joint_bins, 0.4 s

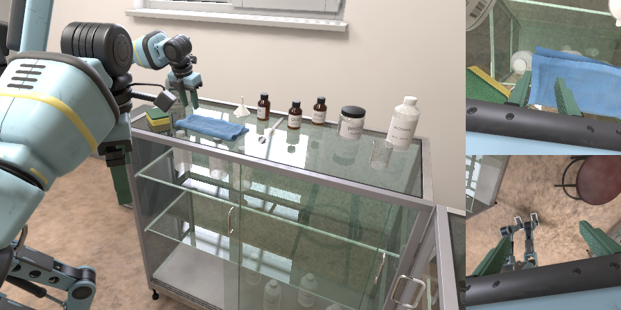R joints 158 65 -87 116 -56 115 -120, 360 -319 1148, 0 1 -100, 0 -100 -1, 110. L joints 135 45 -90 92 89 -100 87, 573 288 1027, 16 13 -98, 65 -76 0, 38. Torso joints 372. Camera 406 -809 1453, 25 83 -50, 96 -28 0

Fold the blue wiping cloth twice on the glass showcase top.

128 128 128 128 128 128 128 255 118 133 125 122 128 129 127 88 128
